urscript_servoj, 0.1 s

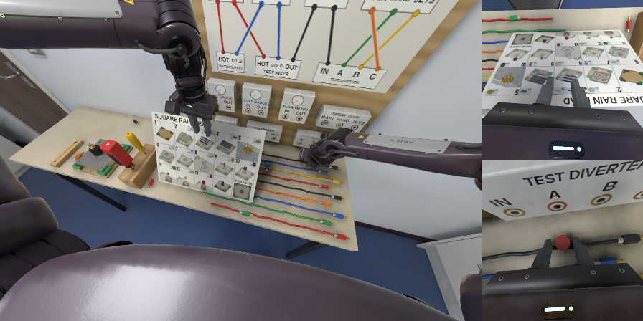R joints 93 38 -125 90 -40 -25 -33, 614 -225 29, 52 -8 -85, -14 -99 0, 38. L joints 134 37 -123 105 -77 31 140, 475 190 280, 0 0 -100, 20 98 0, 30. Torso joints 783. Base. Camera 129 12 634, 58 9 -81, 16 -99 0
servoj([1.6216, 0.6631, -2.1776, 1.5700, -0.6996, -0.4416, -0.5806]) # right
rq_move(167) # right
servoj([2.3368, 0.6450, -2.1541, 1.8356, -1.3417, 0.5442, 2.4483]) # left
rq_move(184) # left
set_torso([0.783])
set_base([0.000, 0.000, 0.0000])

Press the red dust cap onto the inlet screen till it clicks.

servoj([1.6222, 0.6645, -2.1780, 1.5702, -0.6985, -0.4407, -0.5820]) # right
rq_move(255) # right
set_base([0.000, 0.000, 0.0002])
